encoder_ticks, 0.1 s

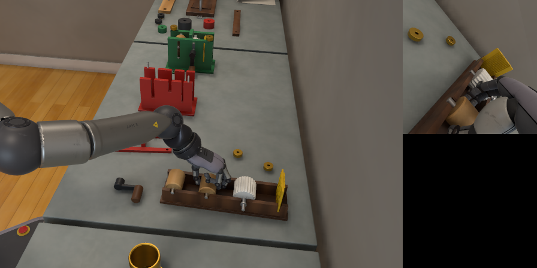R joints 131 79 34 96 -121 -54 69, 501 -452 845, 0 0 -100, 77 -64 0, 36, tips 13 13 104, 20 62 105, 5 62 105, -9 34 56. Torso joints 703. Base. Camera 129 -965 1515, 43 64 -64, 85 -53 4
3534,2950,2434,3141,674,1428,2832,36,13,13,104,20,62,105,5,62,105,-9,34,56,703,0,0,2048

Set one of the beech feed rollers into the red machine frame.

3534,2950,2434,3142,674,1428,2832,19,14,35,99,19,53,103,5,54,102,-9,34,54,703,0,0,2048
